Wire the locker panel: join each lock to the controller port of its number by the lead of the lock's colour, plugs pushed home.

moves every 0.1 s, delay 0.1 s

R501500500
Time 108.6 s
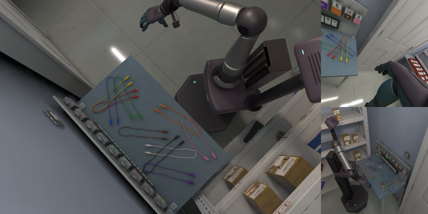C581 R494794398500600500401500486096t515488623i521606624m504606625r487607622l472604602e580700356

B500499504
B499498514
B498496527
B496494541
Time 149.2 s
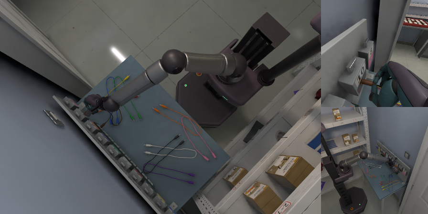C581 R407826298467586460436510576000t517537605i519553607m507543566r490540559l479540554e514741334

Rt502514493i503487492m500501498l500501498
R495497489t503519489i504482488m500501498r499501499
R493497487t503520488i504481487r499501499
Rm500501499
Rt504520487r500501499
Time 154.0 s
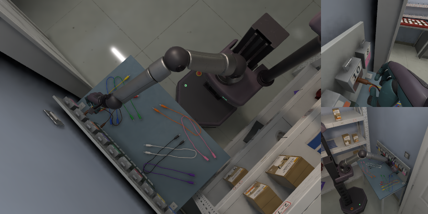C581 R413823301468585459433510574010t517529607i517565608m506544574r490541563l479539559e520732338

R554502497503473498500r500500502
R553508489504471498500
R551512484504471499500r500499501
R549514481504472499500r500499501
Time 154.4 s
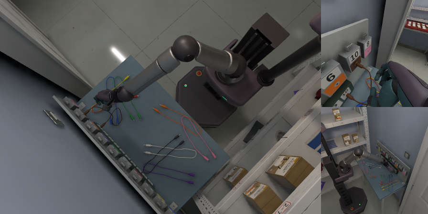C581 R429823300481587455416509553008t518530606i518564608m506544574r490541565l479539559e527724344

R548515481504473499500
R548516480504474499500
R548516481505474500500e509492496
R548516480505473501500e509492493
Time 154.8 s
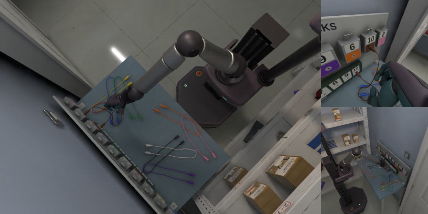C581 R444828294495590456404508528008t518530606i518564608m506544574r490540566l479539559e530721345

R549516480504471501500e507494494
R548516480504469501500
R548516480504467501500e502498496
R548517479504464501500e500500495
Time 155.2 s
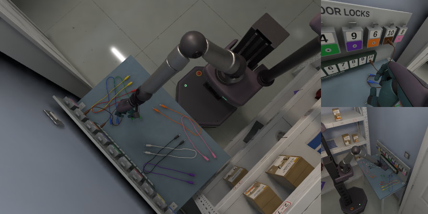C581 R459833288506592461400506497008t518530606i518564608m506544574r490540566l479539559e532719344

R549517479504461502500e498502493
R549517479504458502500
R549517480503455503500
R549516479503453503500
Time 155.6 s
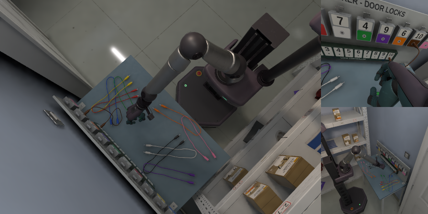C581 R474838281519594470410504457008t518530606i518564608m506544574r490540566l479539559e531720341

R549516479502450504500
R549516479502448504500
R549516479501446504500
R549516479500445504500
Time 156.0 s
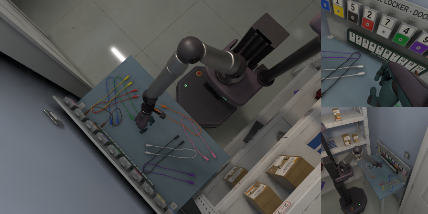C581 R489844275526595486444503417008t518530606i518564608m506544574r490540566l479539559e528723338

R549516479500445504500e488517474
R549516479499446504500e490518470
R550516479499447504500e491518468
R550518479498448504500e491520467
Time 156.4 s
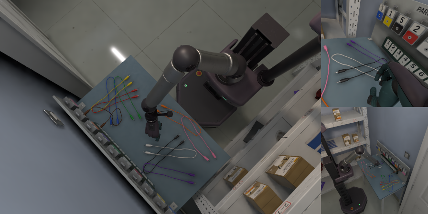C581 R504849269526597501499502400008t518530606i518564608m506544574r490540566l479539559e525728329

R549524480497451503500
R545531482497457503500
R534536487498469502500
R523535492499480501500
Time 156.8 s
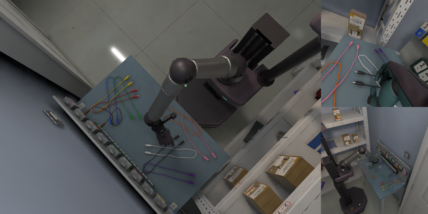C581 R519857263519598511548500412008t518530606i518564608m506544574r490540566l479539559e521736320

R512526497
R506515499
hold
hold
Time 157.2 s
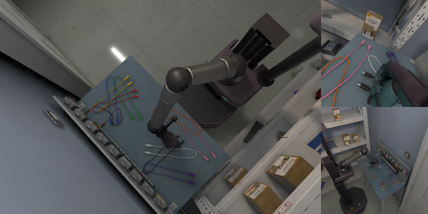C581 R523865261517598513559500419008t518530606i518564608m506544574r490540566l479539559e519741316

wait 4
R499499501
hold
hold
hold
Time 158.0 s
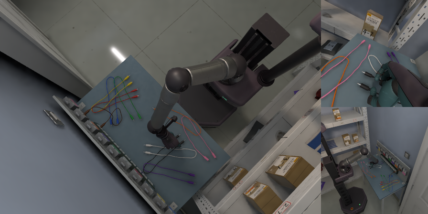C581 R522865261517598512559500419008t518530606i518564608m506544574r490540566l479539559e519742316

hold
R502506502506499491500
R503513502512499483500
R504522503516498478500
R503527503516498479500
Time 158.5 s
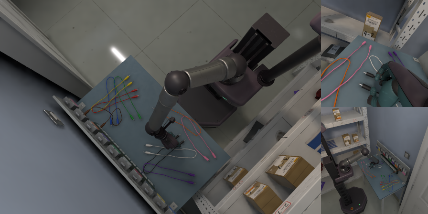C581 R523868262529593521560499420008t518530606i518564608m506544574r490540566l479539559e517749312

R503528503512499485500
R503525503
R502517502
hold
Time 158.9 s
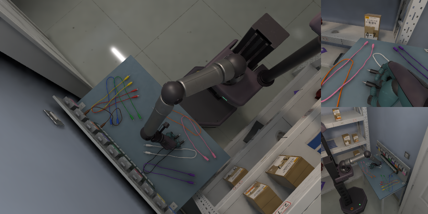C581 R524876263541586531560500420008t518530606i518564608m506544574r490540566l479539559e514761307

hold
hold
hold
hold
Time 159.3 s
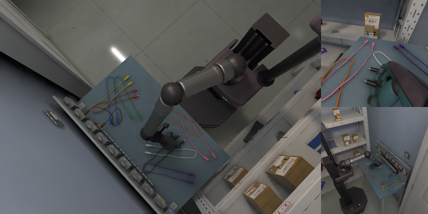C581 R524877263541586531560500420008t518530606i518564608m506544574r490540566l479539559e514761306

R501500501t500504500i501495500
hold
Rt500504500i501495500
Ri500495500
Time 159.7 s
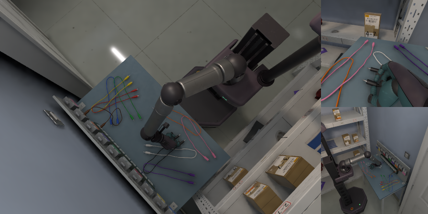C581 R525877263541586531560500420003t518534606i518560608m506544574r490540566l479539559e514761306

Rt500497500i500499500
R500498500t500505497i501492496m500500499r500501499l500500499
R499488499500503500500t502514492i503486491m500500497r500500497l500500497
R498475497500507500500t502517491i503484490e505479506
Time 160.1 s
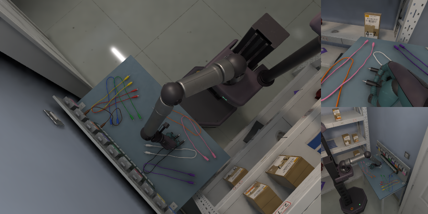C581 R525876263541586531560500420001t518534606i519557607m506544573r490540565l479539558e514761307

R494464492499517501500t501512494i502488494m500500497r500500497l501501497e506467514
R491460488499528501500t501508496i502492496m500500497r500500497l501501498
R488461483499537501500m500500497r500500497l501501498
R487463481499543501500m500500497r500500497l500500498
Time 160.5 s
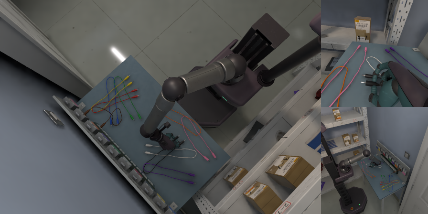C581 R522865259546586520539500408001t517535606i521556608m506544569r490540561l479540555e516750312

R486465479500546502500m500500497r500500497l500500498
R485467478500547502500
R486467478500548502500i500492495m500500497r500501498l500501498e514464528
R486468479500547502500t500508496m500500497e514468528
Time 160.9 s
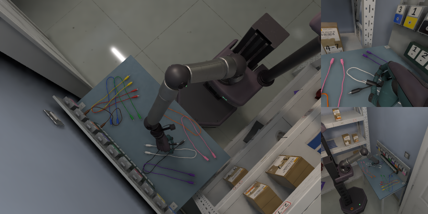C581 R518855250548587495491500400001t517534606i519556608m506544566r491540558l479541553e519738322

R487469481500545502500r499501498l500501498e512473530
R488471482500543502500t500509496i502491495m500501498r499501499
R492477486502536501500t501511494i502489493e506486523
R495482491502529500500t501508496i502491495r500502499e520478494
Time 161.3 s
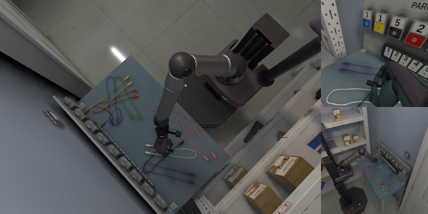C581 R513846243539588474447499415001t517535606i519556608m506545563r490541557l478542551e522731332

R496485493502522500500e533472471
R496487492501519501500t500508496e539472461
R494487492500518501500e540476462
R494486492500518501500
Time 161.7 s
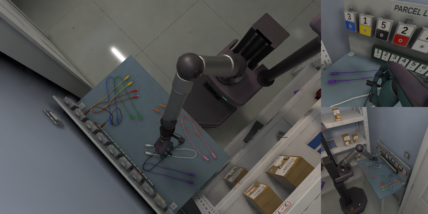C581 R512842240533589468430501429001t516535606i519556608m506545562r490543556l478542551e532723322

R493483490500522501500
R492479488501528501500
R492473486501532501500
R492464486499533501500t501510494i502489493
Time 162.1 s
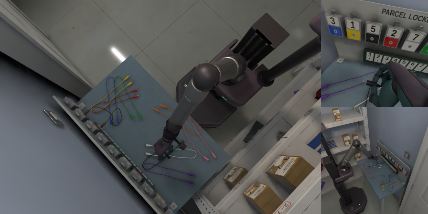C581 R509837237523589462414501450001t516534606i519556608m506545562r490543556l478542551e549717309

R492456488498533500500t501512493i502487492
R492446490495532499500t501514492i502486491
R492430494492531499500t502516491i502485490
R492414497489529499500t503518490i504483488
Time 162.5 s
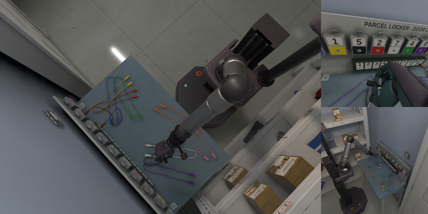C581 R506822233509588453402500481001t515535606i519556607m506545562r490543556l478542551e573712301

R493403501487528499500i504482487e558477531
R493399504486527500500e543477543
R492399505486527501500e530479547
R491398505486527503500
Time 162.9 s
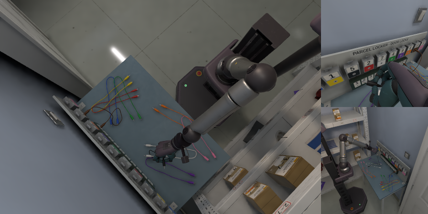C581 R504792232495581441400501510000t515535606i519556607m506545562r490543556l478542551e589704313

R492398504486527504500
R493398504486527505500
R495398504487525505500
R497398502489523505500e506496517
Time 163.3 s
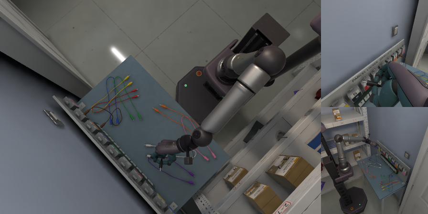C581 R501761232474571435407500537000t515535606i519556607m506545562r490543556l478542551e593701324

R501398498492517504500e504498508
R506398492494512503500e503501498
R514398484t502517489e502503488
R521401478e501506477
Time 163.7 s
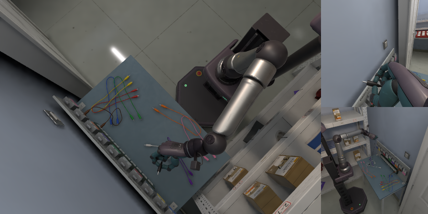C581 R501729230461565435414500552000t515535606i519556607m506545562r490543556l478542551e594701326

R526408474e497508469
R527424475e491509469
R522454482e491506480
R516487490e495501495
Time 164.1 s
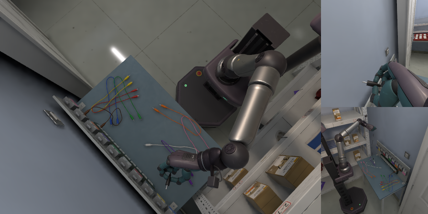C581 R509705222460565435415500552000t514535605i519556607m506545562r490543556l478542551e593703317

R513517498
R514541502500500500500
R517564503500501500500
R519578503502502499500t502514492i503484489
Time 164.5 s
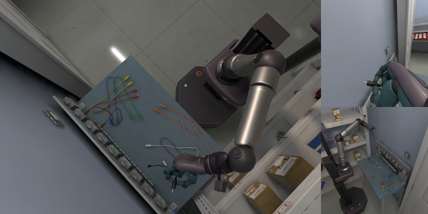C581 R513713221460565435415500553000t514535605i519556607m506545562r490543556l478542551e593702321

R517583507504505498500t501510495i502488492m500501499r500501499l500501499
R512580514506508496500t502506497i502491495e508501499
R502575526507511495500e507502496
R493571536508512494500t503509496i500490494m500500501l500500501
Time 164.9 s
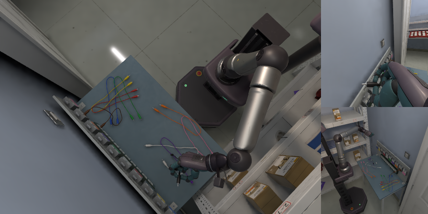C581 R517739224457569441419500558001t513535606i522556607m506546561r490544555l478543550e595701322

R484569545508513493500t503511494i499489493
R479570550508513493500t503513492i500487491
R475573552507511492500t504515491i502485489
R473578549506509492500t504513493i498490493e497504486
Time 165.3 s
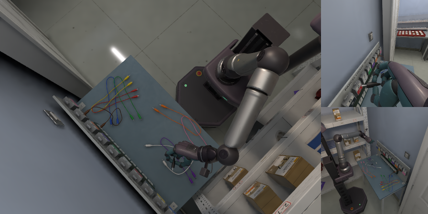C581 R511761238456576453427500569000t512536605i521555607m506546563r490544555l478542551e595702321

R469583543505506492500t505511494e496507475
R466586535504504492500t505513494i503486491e493513463
R463589527503502492500t505515492i503484489e487519452
R460590520503501491500t505517490i504482487e479525444
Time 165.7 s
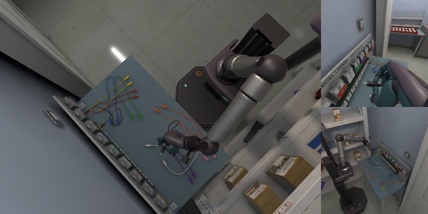C581 R501788250460582459431502572001t513535606i519556607m506546563r490544555l478542551e593705312

R458590515502500491500
R457590513502500492500e456535444
R456590512502500492500t504517490e445539450
R457591509502500492500e438544456
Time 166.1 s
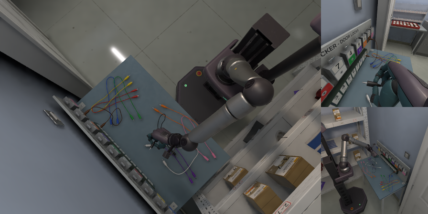C581 R489816254467586461432506573000t513535606i519556607m506546563r490544555l478542551e582715294

R458592504502500493500e438552457
R459589496501499494500
R460581484e442562467
R461568474
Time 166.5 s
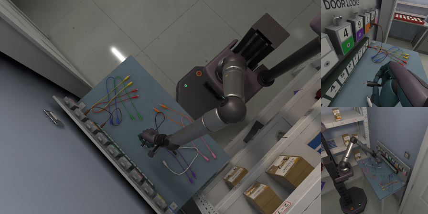C581 R476844253473589463432510573000t513535605i519556607m506546563r490544555l478542551e563731281

R463548470
R468529472
R479513481
R489505491t505516491
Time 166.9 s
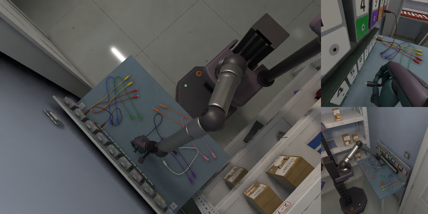C581 R465857244474589463432510572000t513535605i519556607m506546563r490544555l478542551e551745277

Rt504512494i503486490
Rt503507497i502490494m500500499l500500499
Rt503506497i502491494
Rt502506497l501500500
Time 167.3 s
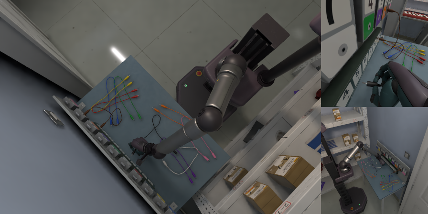C581 R464857243474589463432510572001t514535606i519556608m506546562r490544555l477542550e550746277

hold
hold
hold
R497500501
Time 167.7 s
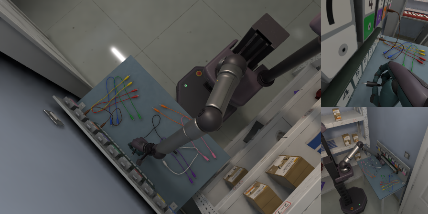C581 R464857243474589463432510572001t514535606i520556607m506546562r490544555l478542550e551746277

R494501501499501501500i501492495m500500501r500500501
R491502501
R491502502498501501500
R493501502
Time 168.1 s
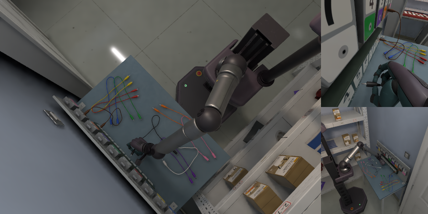C581 R462858243473588462432510573001t513535606i521556607m506546562r490544556l478542551e549747277

R496500502
hold
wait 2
R498500500
R495500500
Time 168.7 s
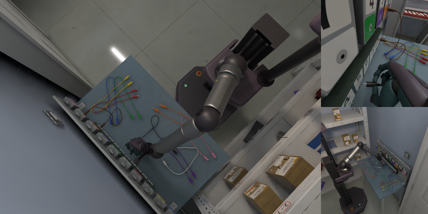C581 R461858243472588461432511573001t513535606i521556607m506546563r490544556l478542551e549748277

R494500499501500500500
R495499499
R497498498
R500498499
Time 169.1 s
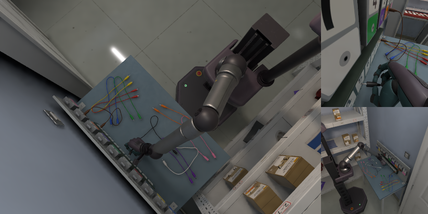C581 R459858242473588462432510573001t513535606i521556607m506546563r490544556l478542551e547749278

R502497498
R504496497
R505495496
R505495494t503508496
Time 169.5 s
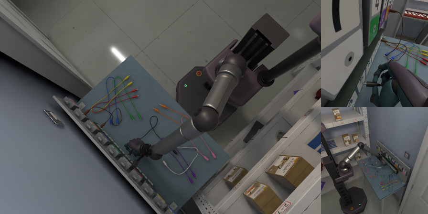C581 R460857242472588462432510573001t513535606i521556607m506546563r490544556l478542551e548748278

R503496493t503510495i500490493
R501497493t503512494i500488492
Rt503513493i499486491
Rt504515492i498484489
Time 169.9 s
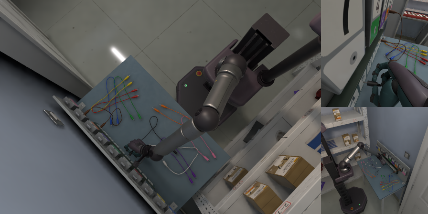C581 R460857241472589463433510573000t513536605i522557608m506546563r490544556l478542551e548748278

Rt505516491i502481486
hold
hold
Rt507523485i505475479l500499500
R500498498t508525483i506474477
